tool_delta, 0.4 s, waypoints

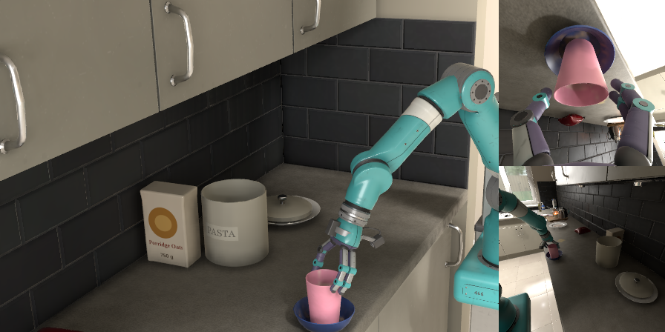R 123 743 1409, -41 89 -20, 40 -2 -92, 79, tips 0 -49 122, 10 45 124, -10 45 124. Camera 846, -2 33 94, 100 4 0

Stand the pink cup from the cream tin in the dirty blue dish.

R516502447500500500522t500490500i500512500m500512500
